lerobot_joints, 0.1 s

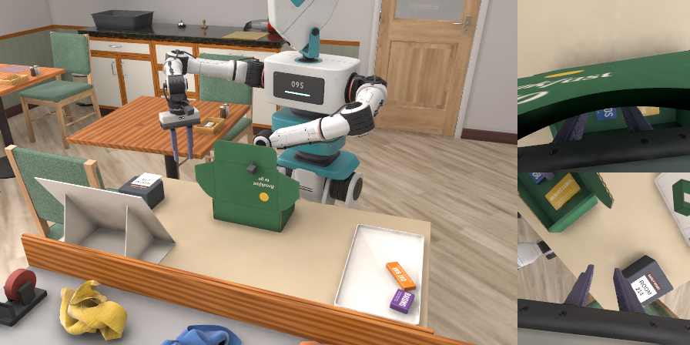R joints 107 52 -102 99 100 -90 -12, 471 -274 181, 0 0 -100, 84 -54 0, 40. L joints 93 16 -111 97 -90 70 -88, 420 31 29, 0 0 -100, 21 -98 0, 57. Torso joints 339. Base. Camera 1542 728 845, -75 -48 -45, -54 84 -1
{"right_j1.pos": 106.7, "right_j2.pos": 52.3, "right_j3.pos": -102.2, "right_j4.pos": 99.0, "right_j5.pos": 100.3, "right_j6.pos": -89.8, "right_j7.pos": -12.0, "right_grip.pos": 31, "left_j1.pos": 92.6, "left_j2.pos": 15.5, "left_j3.pos": -110.6, "left_j4.pos": 96.5, "left_j5.pos": -89.6, "left_j6.pos": 70.0, "left_j7.pos": -87.7, "left_grip.pos": 44, "t1.pos": 339.5, "forward.pos": 0.0, "left.pos": 0.0, "turn_left.pos": 0.0}

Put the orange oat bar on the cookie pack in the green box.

{"right_j1.pos": 106.8, "right_j2.pos": 52.3, "right_j3.pos": -102.2, "right_j4.pos": 99.0, "right_j5.pos": 100.3, "right_j6.pos": -89.9, "right_j7.pos": -12.0, "right_grip.pos": 31, "left_j1.pos": 97.8, "left_j2.pos": 17.0, "left_j3.pos": -108.0, "left_j4.pos": 98.9, "left_j5.pos": -84.7, "left_j6.pos": 73.5, "left_j7.pos": -88.2, "left_grip.pos": 44, "t1.pos": 338.6, "forward.pos": 0.0, "left.pos": 0.0, "turn_left.pos": 0.0}
